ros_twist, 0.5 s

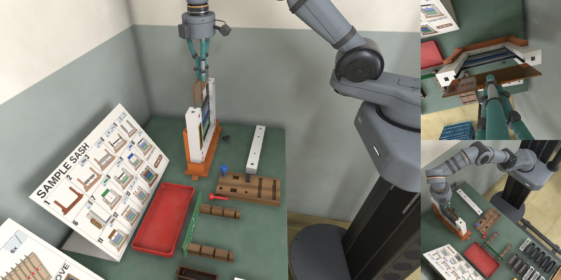R 639 -178 1099, 0 1 -100, 44 -90 -1, 9. Base. Camera 478 600 1468, 14 -76 -64, -99 -15 -3

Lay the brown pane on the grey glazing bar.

twist: {linear: {x: 0.001, y: -0.001, z: -0.011}, angular: {x: -0.02, y: 0.02, z: 0.02}}
gripper: {position: 0.000}
cmd_vel: {linear: {x: 0.000, y: 0.000}, angular: {z: 0.000}}
